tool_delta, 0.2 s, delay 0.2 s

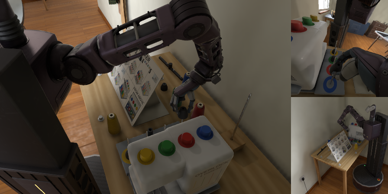R 124 572 484, 3 90 -42, -100 0 -6, 27, tips 13 19 104, 20 58 105, 5 59 105, -9 35 48, -18 35 43. Base. Camera 769, -2 72 70, 100 2 0

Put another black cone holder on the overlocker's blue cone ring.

R494497510501500498486t501512497i499494499m500493498r500500500l501499501 B500500500
